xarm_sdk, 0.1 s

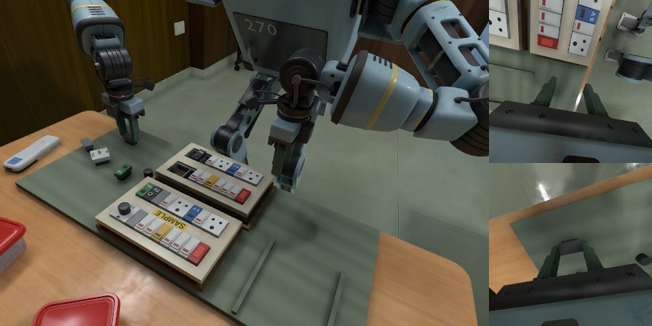R 404 -315 50, 0 0 -100, 5 100 0, 42. L 388 153 144, 0 0 -100, -100 0 0, 52. Base. Camera 869 272 519, -72 -31 -62, -47 88 9
right.set_servo_cartesian([403.6, -314.6, 50.3, -180.0, -0.1, 176.9])
right.set_gripper_position(323)
left.set_servo_cartesian([388.3, 153.0, 144.4, 179.8, 0.0, -90.2])
left.set_gripper_position(400)
base.move(0.0, 0.0, 0.0)

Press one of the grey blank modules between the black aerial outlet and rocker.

right.set_servo_cartesian([403.7, -313.2, 53.3, -180.0, -0.1, 176.4])
right.set_gripper_position(238)
left.set_servo_cartesian([388.4, 153.2, 144.2, 179.8, 0.0, -90.2])
